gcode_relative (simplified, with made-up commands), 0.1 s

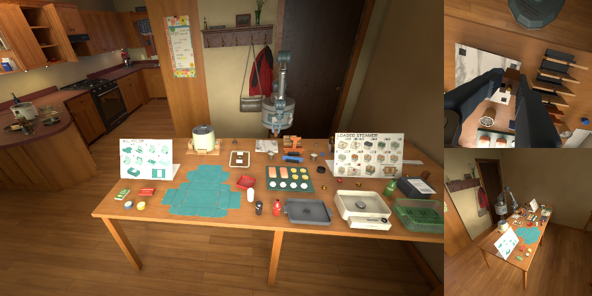R 516 84 903, 1 0 -100, -20 98 0, 27. Base. Camera 2049 260 1730, -76 -36 -55, -39 92 -7

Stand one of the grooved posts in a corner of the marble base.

G91 G1 X0.3 Y0.6 Z-7.5 A0.0 B0.0 C0.0 S0.0
